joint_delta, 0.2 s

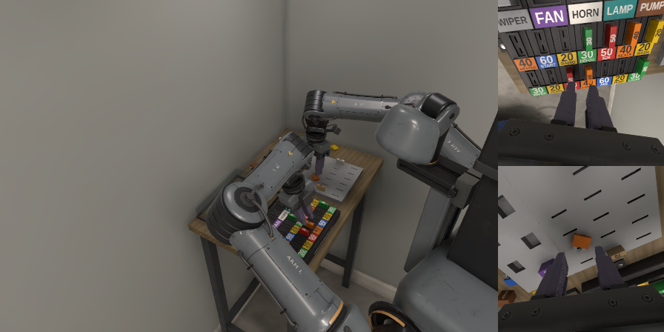R joints 111 18 -127 56 -75 38 34, 632 -232 68, -5 8 -100, -100 -4 4, 42. L joints 118 11 -111 90 -63 40 -3, 458 -22 109, -19 -19 -96, 5 -98 18, 19. Torso joints 379. Base. Camera -74 531 948, 63 -44 -64, -61 -79 -7

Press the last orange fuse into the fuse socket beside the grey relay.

R511501509532502456704500 L463530490433573629309503 T499 B500500500
